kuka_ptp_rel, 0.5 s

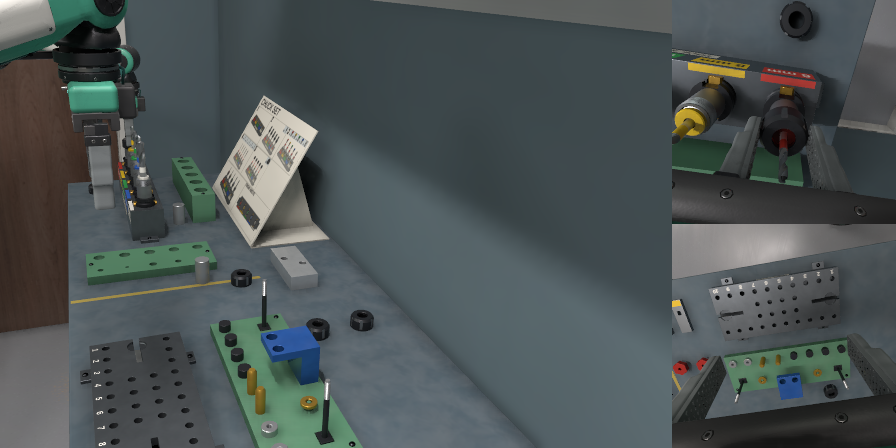R joints 127 77 -108 115 -75 102 -141, 461 -424 334, 0 0 -100, 0 100 0, 110. L joints 105 69 -116 91 -85 78 -163, 577 512 145, 0 0 -100, 4 100 0, 41. Torso joints 697. Base. Camera 435 -1146 568, 39 84 -38, 91 -40 6

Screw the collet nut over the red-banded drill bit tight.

L: PTP_REL {A1 0.02, A2 -0.15, A3 -0.06, A4 0.04, A5 -0.25, A6 0.17, A7 0.02}
L: GRIP(55.9)
